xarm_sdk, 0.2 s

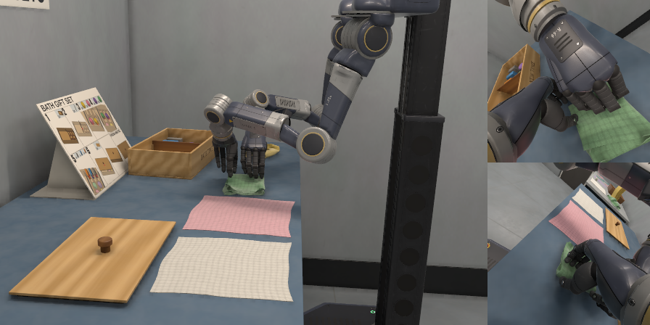R 350 43 42, -6 4 -100, -1 100 4, 32, tips 15 24 124, 21 70 125, 4 70 125, -13 71 122, -28 72 109. L 440 48 44, -5 2 -100, -1 100 3, 32, tips 15 -24 124, 21 -70 125, 4 -71 125, -12 -71 122, -27 -73 109. Base. Camera 261 1563 475, 9 -96 -26, -100 -10 2
right.set_servo_cartesian([350.4, 43.1, 41.9, 177.8, -3.3, -179.4])
right.set_gripper_position(282)
right.move_thumb(14.9, 23.6, 124.2)
right.move_index(21.0, 70.4, 125.1)
right.move_middle(3.7, 70.4, 125.5)
right.move_ring(-12.5, 70.7, 121.9)
right.move_little(-27.9, 72.3, 109.1)
left.set_servo_cartesian([440.0, 48.0, 44.0, 178.5, -3.0, -179.5])
left.set_gripper_position(283)
left.move_thumb(14.8, -23.5, 124.3)
left.move_index(21.2, -70.5, 125.4)
left.move_middle(3.8, -70.6, 125.5)
left.move_ring(-12.4, -70.8, 121.9)
left.move_little(-27.3, -73.0, 109.4)
base.move(0.0, 0.0, 0.0)

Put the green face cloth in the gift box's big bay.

right.set_servo_cartesian([350.1, 43.4, 31.4, 177.8, -3.3, -179.3])
right.move_thumb(15.0, 23.7, 124.2)
right.move_index(21.0, 70.5, 125.0)
right.move_middle(3.7, 70.5, 125.4)
right.move_ring(-12.5, 70.8, 121.9)
right.move_little(-27.9, 72.5, 109.1)
left.set_servo_cartesian([440.1, 48.2, 33.5, 178.6, -2.9, -179.5])
left.move_thumb(14.8, -23.6, 124.4)
left.move_index(21.2, -70.0, 124.9)
left.move_middle(3.8, -71.3, 125.5)
left.move_ring(-12.5, -71.6, 121.9)
left.move_little(-27.3, -73.5, 109.4)
base.move(0.0, -0.2, 0.0)
